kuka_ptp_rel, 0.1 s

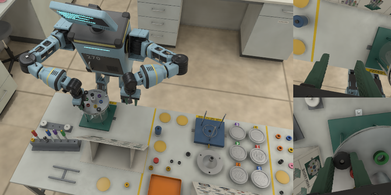R joints 112 21 -103 106 94 -78 166, 413 -46 215, 0 1 -100, -99 -13 0, 28. L joints 127 62 -102 121 -78 91 -121, 389 283 314, 0 0 -100, 0 -100 0, 45. Torso joints 486. Base. Camera 1203 547 1539, -58 -12 -81, -21 98 0

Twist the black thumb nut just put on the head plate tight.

R: PTP_REL {A1 0.12, A2 0.03, A3 0.12, A4 0.03, A5 0.15, A6 -0.13, A7 -0.02}
R: GRIP(42.2)
